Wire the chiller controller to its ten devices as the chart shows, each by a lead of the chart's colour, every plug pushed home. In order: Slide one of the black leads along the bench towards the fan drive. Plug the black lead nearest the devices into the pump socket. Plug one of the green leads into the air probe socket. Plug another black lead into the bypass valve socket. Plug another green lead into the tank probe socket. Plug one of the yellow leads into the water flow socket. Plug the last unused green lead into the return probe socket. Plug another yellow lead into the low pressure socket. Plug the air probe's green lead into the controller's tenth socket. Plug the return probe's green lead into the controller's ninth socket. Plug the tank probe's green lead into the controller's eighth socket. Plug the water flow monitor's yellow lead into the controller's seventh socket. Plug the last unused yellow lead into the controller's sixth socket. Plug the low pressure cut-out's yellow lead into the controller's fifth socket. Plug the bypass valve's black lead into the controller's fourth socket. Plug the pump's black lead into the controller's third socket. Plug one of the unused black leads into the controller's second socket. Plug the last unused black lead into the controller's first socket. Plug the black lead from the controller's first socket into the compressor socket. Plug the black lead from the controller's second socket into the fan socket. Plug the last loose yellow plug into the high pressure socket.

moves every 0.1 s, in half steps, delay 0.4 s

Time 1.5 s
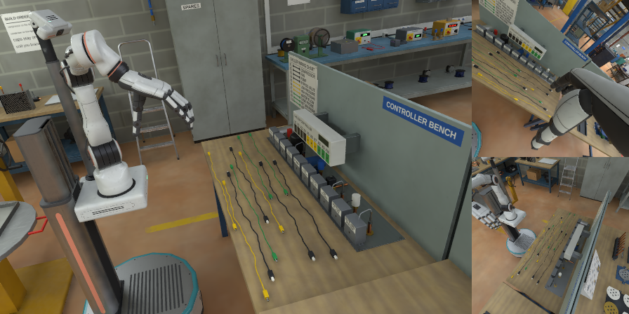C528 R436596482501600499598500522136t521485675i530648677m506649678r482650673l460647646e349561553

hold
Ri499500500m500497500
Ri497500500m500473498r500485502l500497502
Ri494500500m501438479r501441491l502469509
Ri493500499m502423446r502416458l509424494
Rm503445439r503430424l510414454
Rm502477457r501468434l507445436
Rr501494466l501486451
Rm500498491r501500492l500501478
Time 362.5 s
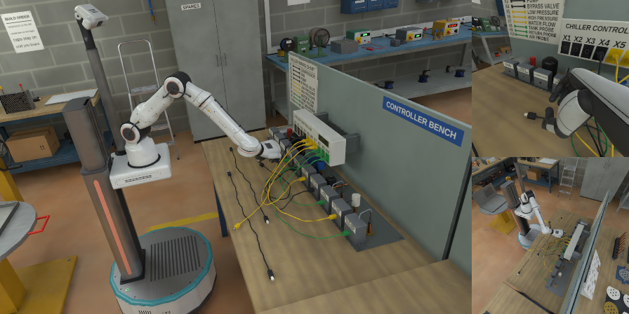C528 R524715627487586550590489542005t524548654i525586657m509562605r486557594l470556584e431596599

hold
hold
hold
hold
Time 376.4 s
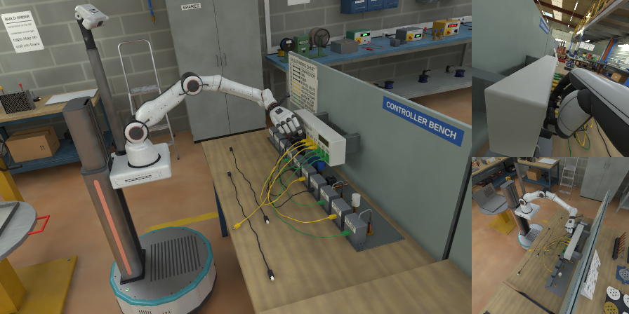C528 R568685624546584473511464407004t521549654i525585657m509565589r486561579l469559571e437607642

R471468507497498500500t500500499
R461472504492492499500t501500500m500499504r500499502l500499502
R452478502487488498500t502499500m500499508r501495505l500497507
R439478500483482496500t503499501m500499508r500499507l500498505
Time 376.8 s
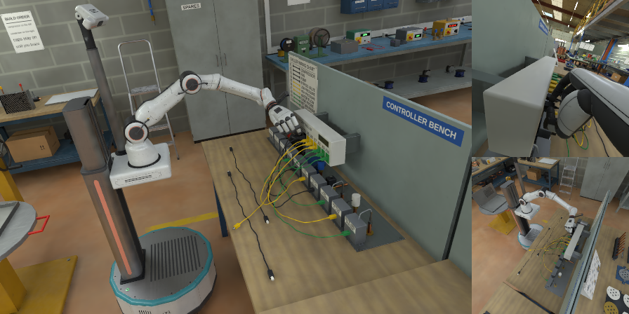C528 R565682625546584473511464407004t521549654i525585657m509565589r486561579l469559571e435603642

R428476499480476496500t502499501m500500509r500499505l501498508
R419476499483472496500m500500503r499499509
R416478499486470496500m500500503l501499506
R414480498488468495500m500500503r500499506l501500502
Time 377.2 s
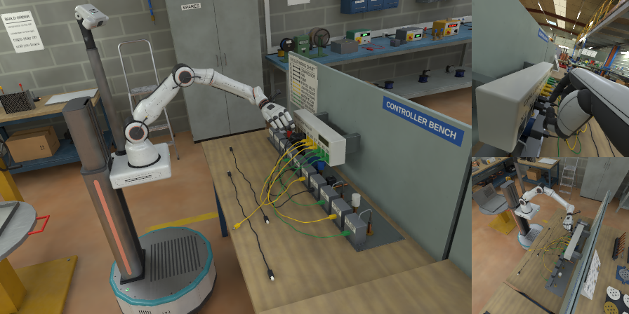C528 R556676626551581470519456412004t523549654i525586656m509563596r486558584l468557577e426591641

R415482500492468494500l501500502
R419488507496466495500m500500503
R422496515500466497500m500500502
R429508525503466500500m500499502
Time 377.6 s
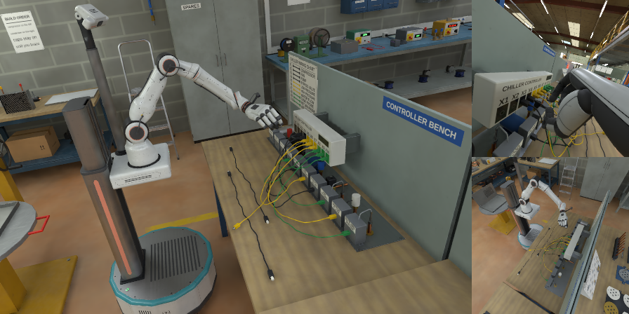C528 R538671626561575474536444425005t524548654i525586656m509563601r486557593l469556583e410576637

R438516533504466502500m500499502
R443524542505464503500
R447528546508464506500
R451532551509464508500
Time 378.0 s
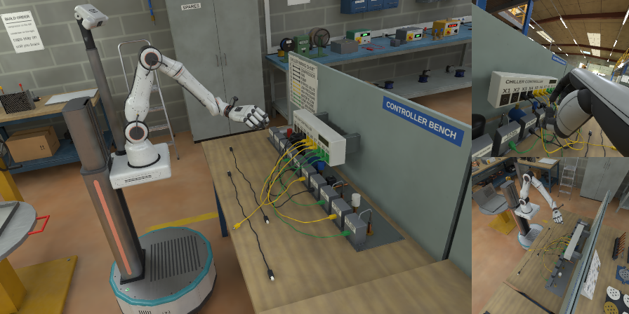C528 R522670631568572489552442437005t524548654i525586656m509562604r486557594l470556584e394567630

R453534552511466509500
R451536553511466512500
R452534555511466512500
R454532556510466515500
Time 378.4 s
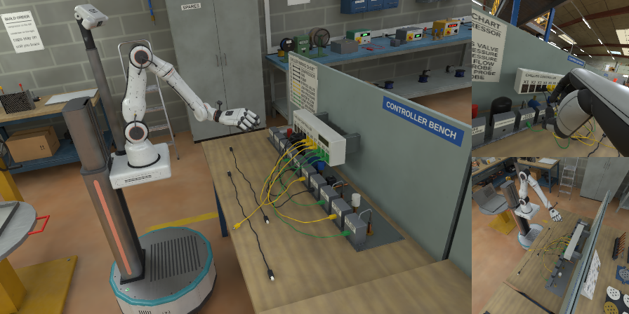C528 R511676643566574510568446451004t524548654i525586656m509562605r486557594l470556584e387564627

R452534558509466516500
R455534558509468516500
R455536558509468519500
R459540557507468520500
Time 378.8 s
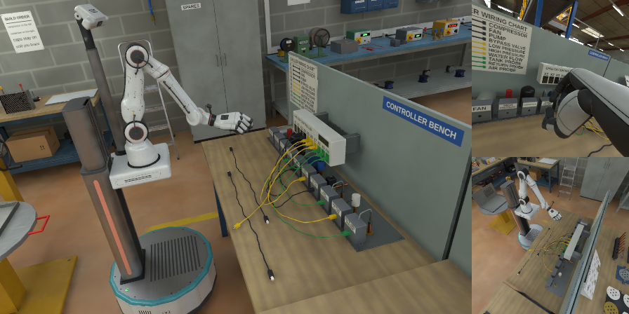C528 R499684656554578530583455467004t524548654i525586656m509562605r486557594l470556584e384563626

R463544551503470521500
R467552547501470523500
R473558545500472524500
R479566540497474524500
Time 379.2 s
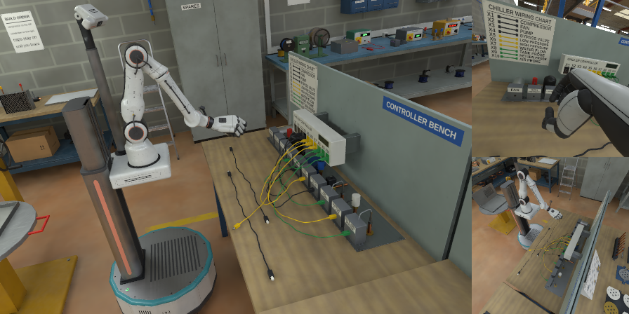C528 R488693670535583544594468485004t524548654i525586656m509562605r486557594l470556584e385563626

R483568536494474524500
R488562526493478519500
R493554519493482517500
R496538514495488512500
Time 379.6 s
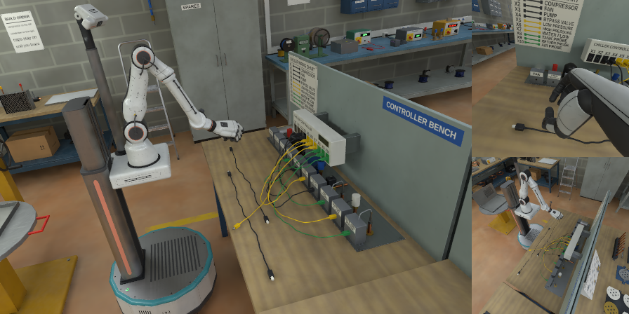C528 R480706680510587548599485506004t524548654i525586656m509562605r486557594l470556584e394567628

R499522508497494505500
R501508504498498501500
hold
hold
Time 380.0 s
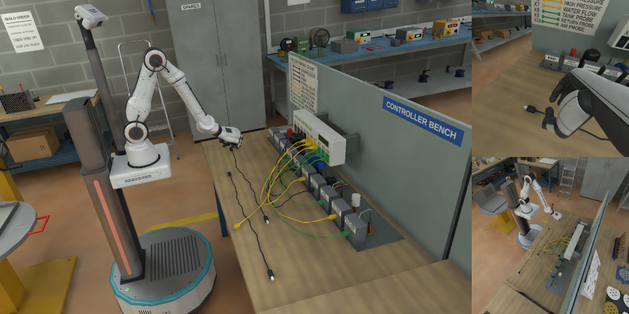C528 R476719685492590543598499520004t524548654i525586656m509562605r486557594l470556584e404572632

hold
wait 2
R502498499
hold
hold
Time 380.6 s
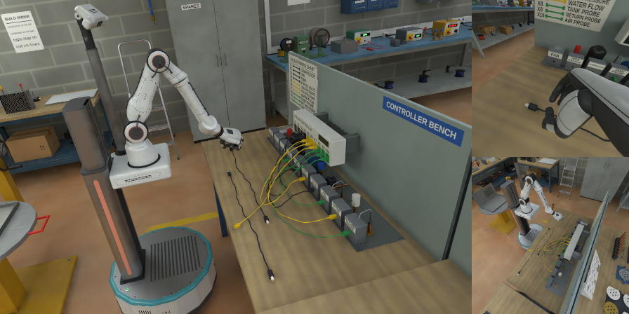C528 R477720686491590543598500521004t524548654i525586656m509562605r486557594l470556584e406572632

hold
R497502508t501498500i500501500
R494508521
R492514536
R490518546
R490522543
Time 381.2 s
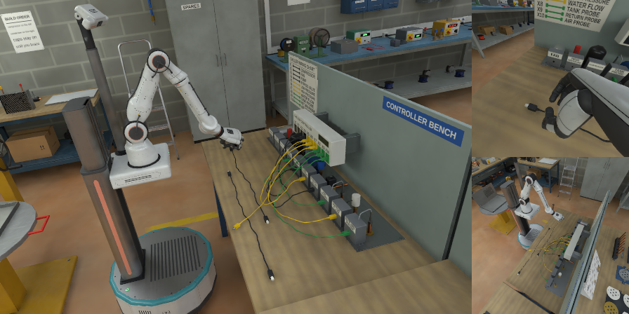C528 R477720686491590543598500521004t524548654i525586656m509562605r486557594l470556584e406573633

R491526532
R496526517
R498526507
R498524501
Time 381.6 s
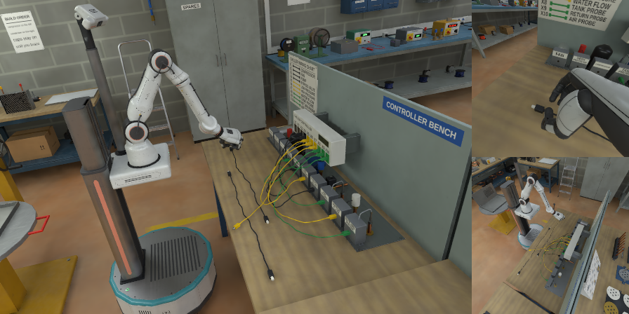C528 R475724694491590542598500521007t525546655i525587656m509562605r486557594l470556584e408575639

R499518498
R497510497
hold
hold
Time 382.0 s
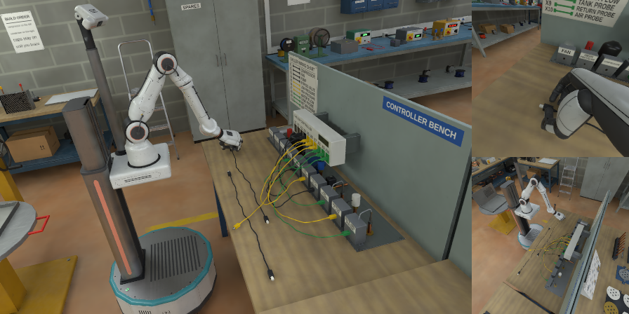C528 R475730698491590542598500521007t525546655i525587656m509562605r486557594l470556584e413579642

hold
R499500498
R499502498
R499504498
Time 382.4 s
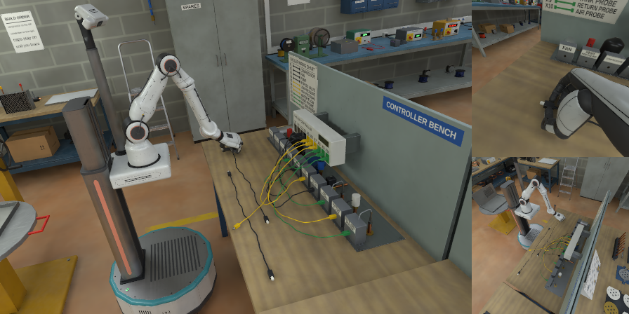C528 R475732698491590543598500521007t525546655i525587656m509562605r486557594l470556584e414580643

Rt500503500i500498500
R500502497t499506500i500495500
hold
Rt499499500i499500500
Rt500505497i501494497m500500498r500500498l500500499
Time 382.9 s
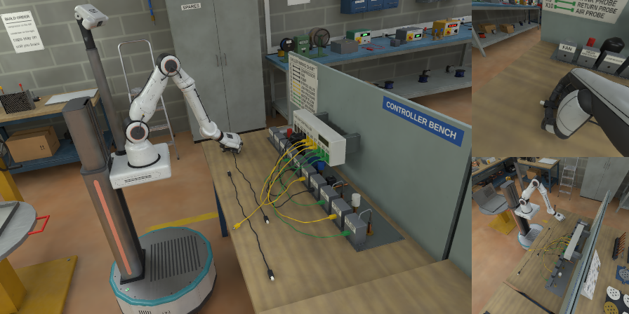C528 R475733698491590543598500521007t525546654i525587656m509562605r486557594l470556584e414581643

Rt501513493i502487492m500499495r500500496l501500496
Rt502519491i504481490r500500496
R499502498i503483491m500500495r500500496l501501496
Rt502519491i504482490m500500495r500500496l501501496
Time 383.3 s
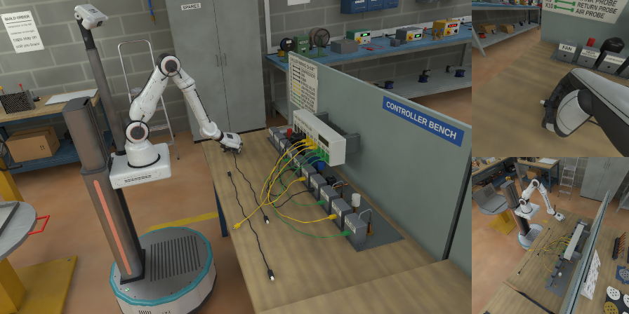C528 R475733698491590543598500521003t525549654i525585657m509562605r486557594l470556584e414581643

Rr500500496
Rm500500496r500501496l500501497
Rm500500496r500501496l500501497
hold
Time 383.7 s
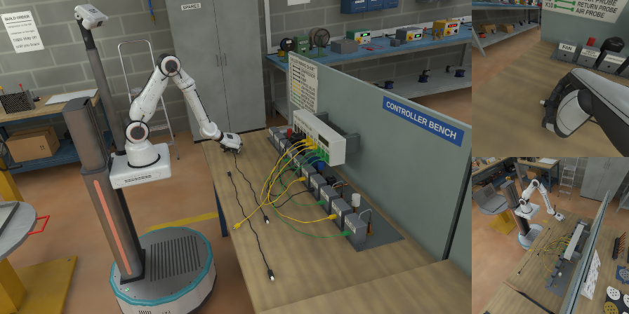C528 R475733698491590543598500521001t525550653i526583656m509561599r486557589l470556579e415581643

Rt502518492i499482490m500501496r499501496l500501497
hold
R499502498
Rt503519491m500502498r500502499l500501499
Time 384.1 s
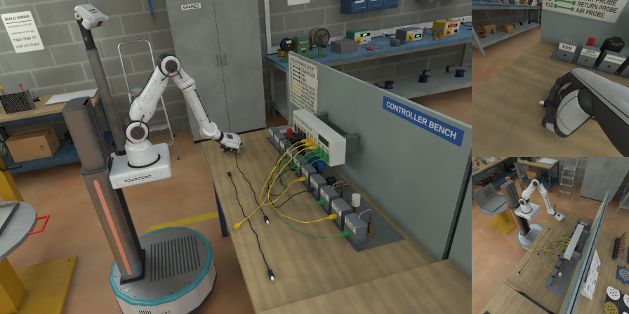C528 R475733698491590543598500521000t525551653i530583656m509561594r486558584l470558576e415581643

R499498498
R499492498
R499482498t502517492i503483491r499502499
R499468496502502499500t502513494i503487493m500501499r499502498l500500499
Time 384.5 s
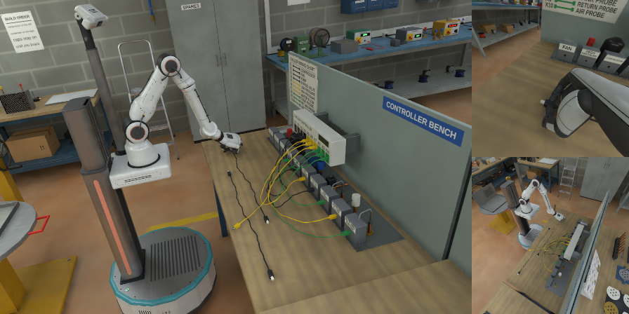C528 R475733698491590543598500521001t525550654i525583656m509562591r486558581l469559573e415581643

R500456494503504497500t502508497i502491496m500501498l500501499
R504446489505508493500i501492496m500500499l500500499
R507436483506512489500t501509496i501491495l501500500
R510428475508518485500m500499501
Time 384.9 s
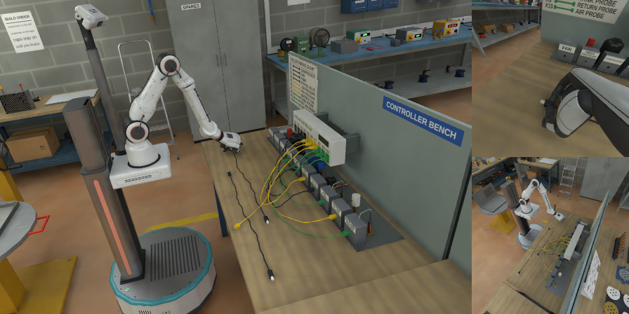C528 R475731698491590543598500520002t525550654i525583656m509564589r486561580l469560572e412579642

R513420470508522479500t501511495i502489495r500500501
R514416467509524476500t502513494i503487493
R516418467507526475500t502515493i503486492
R519426464506526476500t502517492i503484491
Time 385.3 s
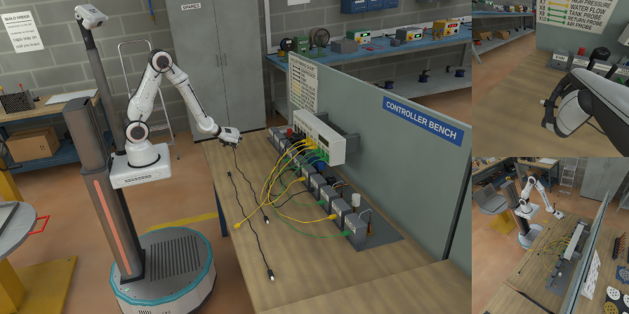C528 R477718695501589547599493513002t525550654i526583656m509564588r485561578l468560571e402572637

R525432462503528476500t502519491i503482490
R533442455500530479500
R537452451497530481500
R542464448497532484500
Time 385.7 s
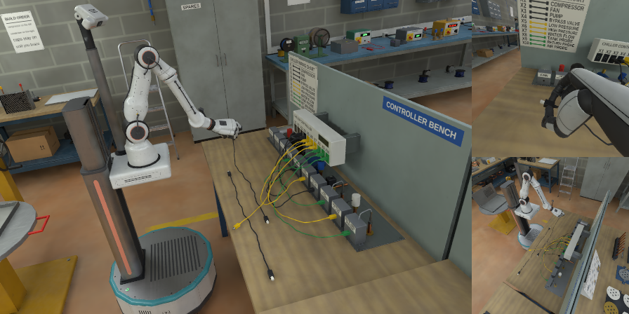C528 R481700688525583549597475493002t526550654i526583656m509564588r486561579l469560572e389565632

R546474444494534487500
R549482441492536488500
R551484442492536491500
R549486444491536492500
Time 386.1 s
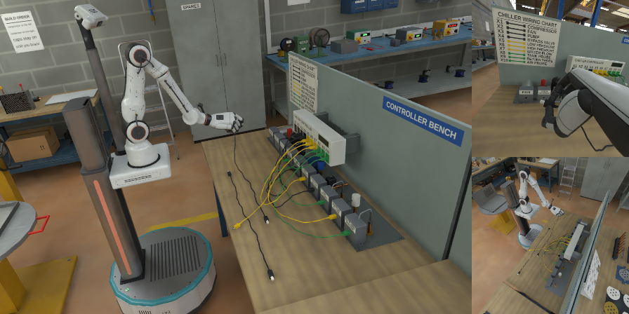C528 R490688678546578542588462473002t526551654i526583656m509564588r486561579l469560572e384564630

R549486444491536492500
R550488445490538495500
R550488445492538497500
R549486449493538498500
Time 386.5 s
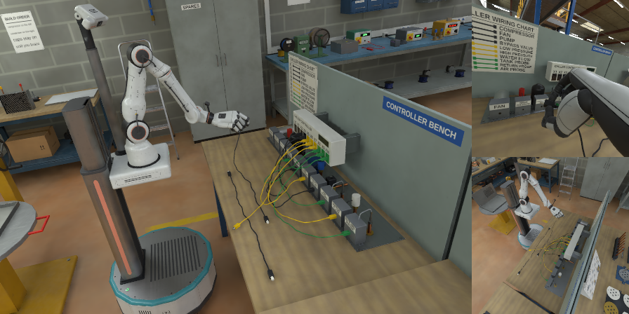C528 R501683665560576525576454454002t526551654i526583656m509564588r486561579l469560572e388565633

R546486449496538498500
R547488451497538500500
R550492451497538500500
R553494457498538501500
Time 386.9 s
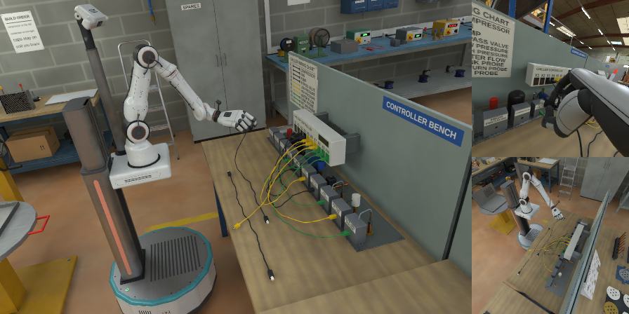C528 R512681652566575504561450438002t526551654i526583656m509564588r486561579l469560572e395568636

R552498462503536503500
R556502467504536505500
R560508469507536505500
R561512473510534505500
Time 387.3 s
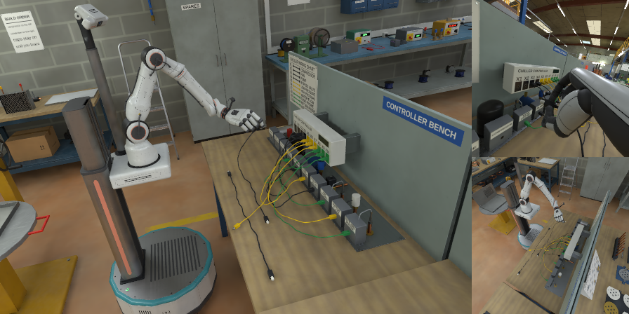C528 R522679640564575485542450425002t526551654i526583656m509564588r486561579l469560572e404573640

R557514477511532506500
R551514482511526504500
R543512486510520502500
R529506488508514501500
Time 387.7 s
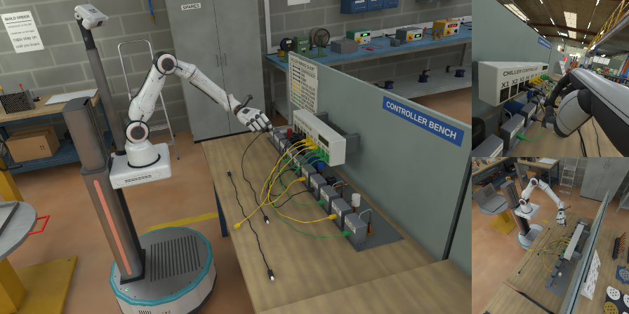C528 R534680633555579473522455413002t526551654i526583656m509564588r486561579l469560572e416582643

R516502494506506500500
R506500498503502500500
Rt502517492i502483491
R499498498t502513494i502487493m500501499r500501499
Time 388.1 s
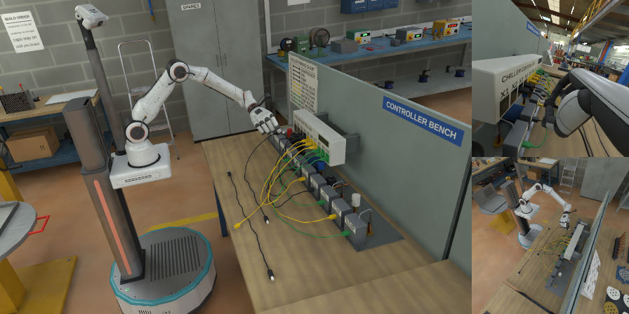C528 R545684629547583470506463407002t526551654i526583656m509564588r486561579l469560572e426592644

Rt501508496i501492496r500501498l500500499
Rr500501499
Rt501508497m500500501l501500500
Rr500500501l501500501
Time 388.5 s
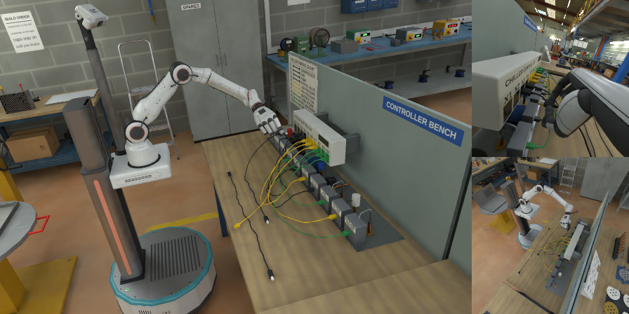C528 R546684629546584471505465406002t525550654i525583656m509564588r486561579l469560572e427593644

R502498499500498500500
R506498500500496500500
R515498502500492500500
R527500506498484501500
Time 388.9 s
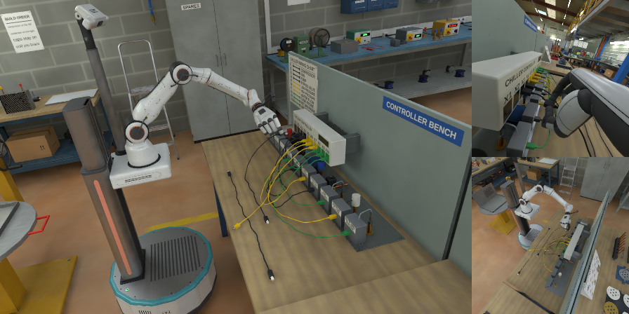C528 R546684629546584471505465406002t525550654i525583656m509565588r486562579l469560571e426593644

R532500506500482503500t501509496m500499500
R536500508501482502500t502511495i502489495
R533498508500486500500t502513494i503487493
R527496506500492500500t502515493i503486492
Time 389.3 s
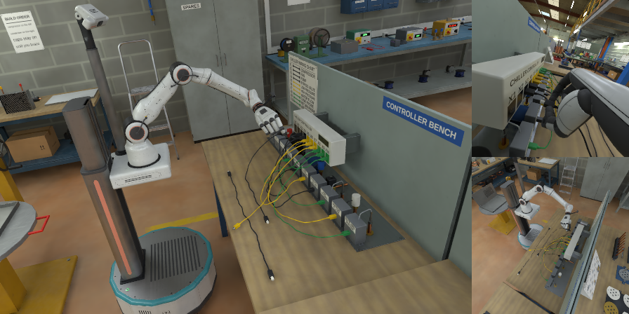C528 R550685630547584473511464407002t525550654i525583656m509565589r486562579l469560572e427593644

R521496506500494500500t502517492i503484491
R520498504
R517498504
R511496501t501513494i502488494r499500499
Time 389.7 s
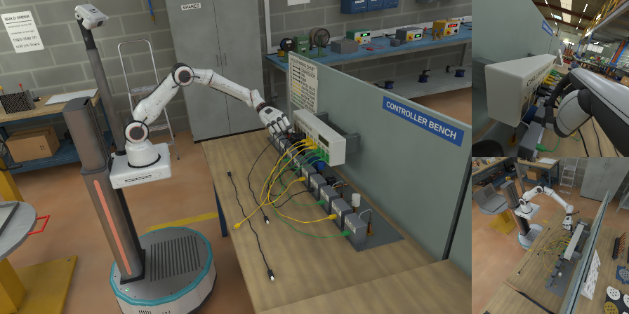C528 R557685632548585478521464409002t526550654i526583656m509564589r486562579l469560572e429595643

R506498500t501509496i502492496m500501499r499500498l500500499
R503498500t501508496r500500499
R503498500i501492496l501500500
R503496500502500499500t501508497m500500501
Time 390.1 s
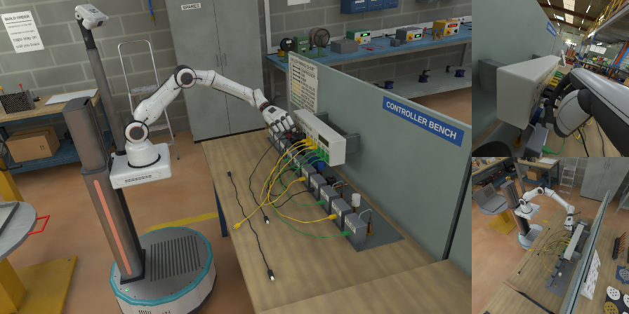C528 R561685633548585478522464409002t526550654i526583656m509564589r486562579l469560572e431598643

R503498500502502499500
R504498499500504500500t501509496m500499501r500500501l501500501
Rt502511495i502490495
R503498500t502513494i502488493
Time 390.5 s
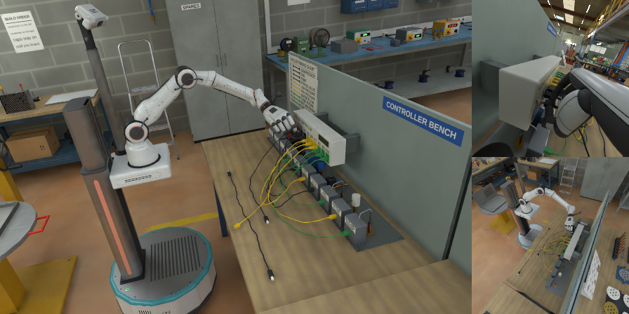C528 R562685633548585479522464409003t526550654i526583656m509565588r486562578l468560571e431598644

Rt503515493i503486492
Rt503517492i503484491
Rt503519491i503482490
R496498498i504482490
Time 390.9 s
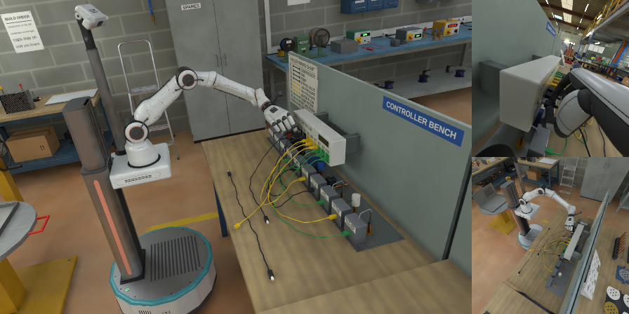C528 R562685633548585478520464409002t525550654i526583656m509564589r486562579l469560572e432600644

R486498496
R468498491t503518492i503484491
R451498487t501512494i500487493m500501499r499500498l500500499
R450496485t501508496i499491495
R461498489500500500500t501510495i502490495r499500499
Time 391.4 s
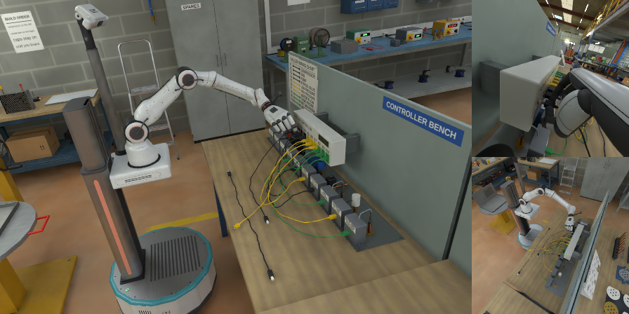C528 R562685633548585478520464409001t526551654i528583656m509564589r486562579l469560572e432599644

R478500493t502512494i502488494l501500501
Rt502514493i503487493m500499501r500500501
Rt502510495i502490495m500499500r500501500l501500500
Rt501508497i501492497
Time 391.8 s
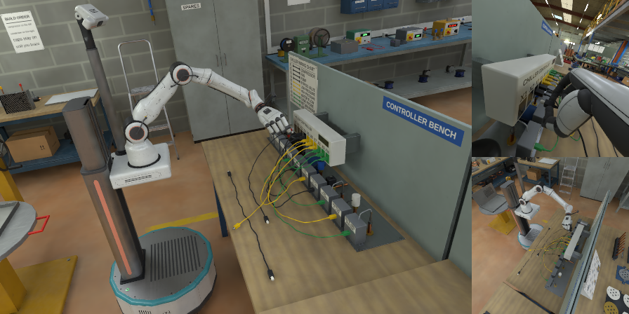C528 R552685631549584478521464409002t526550654i526583656m509565588r485562578l468560571e426591642

Ri501492496
R497498500r500499500l501500501
hold
R497498500
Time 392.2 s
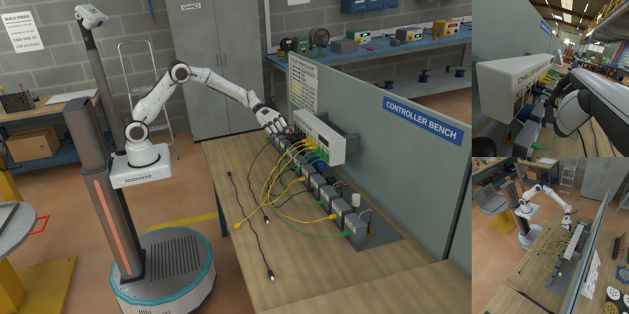C528 R552685630548585478521464409002t526550654i526583656m509564588r485562579l468560571e426591642

R496498498
hold
hold
hold
R508498503
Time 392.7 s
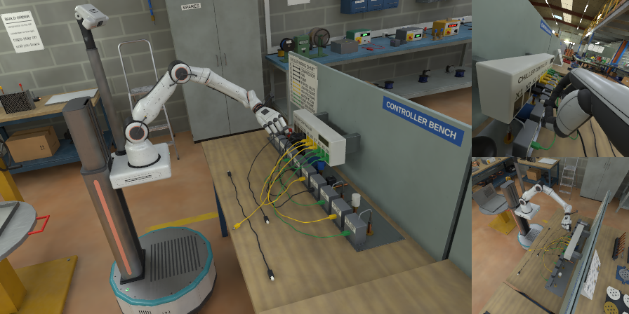C528 R551685630548585478520464409002t526550654i526583656m509564588r486561579l469560572e426591642

R519496507500498500500
R526496509
R528494508500498500500t501510495i502490495m500500501
R525496507t500508496i501492496
R520496504t501510495i502490495
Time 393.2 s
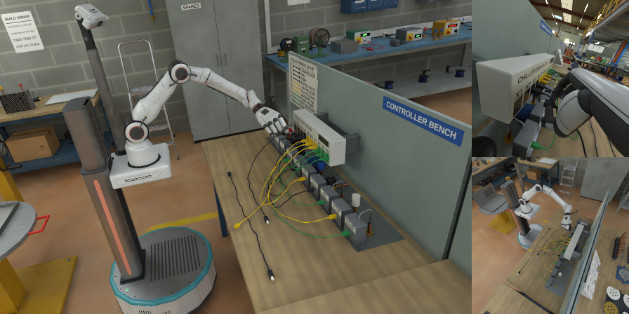C528 R553685631548585478521464409002t526550654i526583656m509564588r486561579l469560572e427592643

R515498502t501510496i502491496
R514496501t500508497i501492497
R508498501i501492496
R506498500
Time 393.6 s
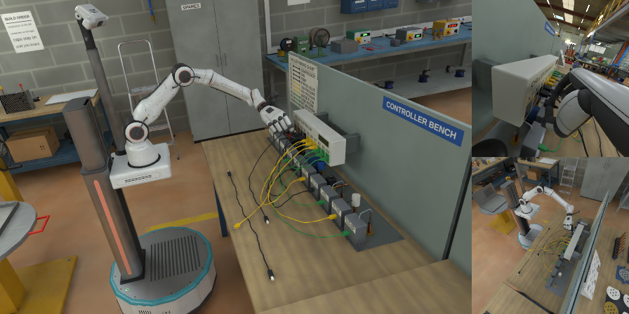C528 R559684633548585478522464409002t526550654i526583656m509564589r486561579l469560572e430596644

R506496500500498497500
R506496500t502509496
Rt503511495i502489494
Rt503513494i502487493
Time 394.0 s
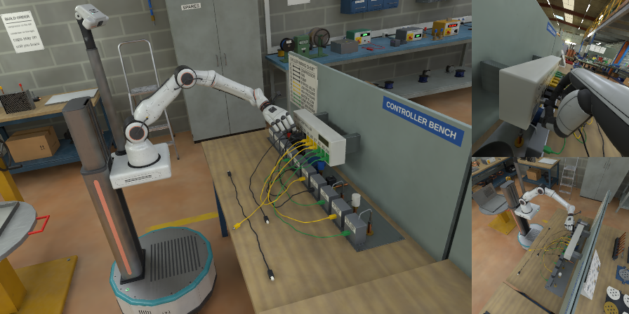C528 R561685634548585478522464409002t525550654i525583656m509564589r486561579l469560572e431598644

Rt504515493i503485492
Rt504517492i503483491
Rt504519491i504482490
R497496500
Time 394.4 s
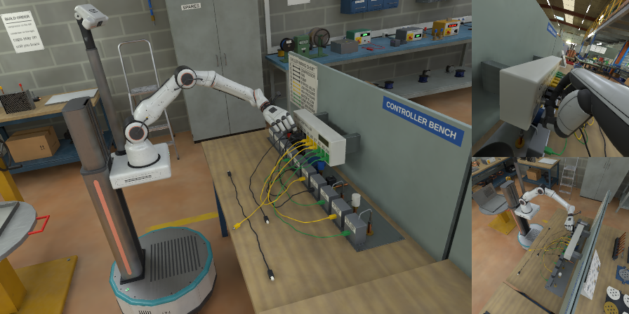C528 R562685633549584478522464409002t524550654i525583656m509564589r486561579l469560572e431598644

R493498498
R492500497
R491502492t503516492i500483490
R493500492t503512495i499487493m500501499r500501499l500500499
R499500496t503508497i500491495m500501498r500501498
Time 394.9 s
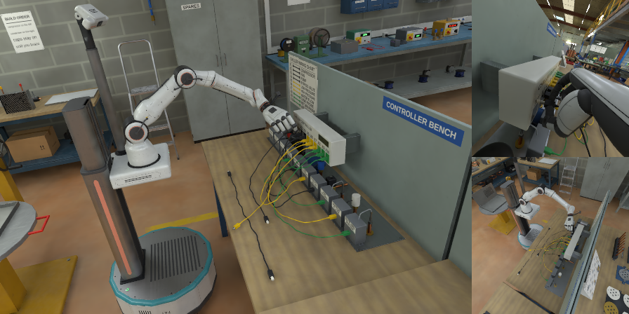C528 R561685633550584479522464409001t525551654i529583656m509564589r486561579l469560572e431597644

R503500497t502508496i501492496m500500499r500501499
R504500499l501500501
R503498500r500500501
R503498500t501509496m500500501
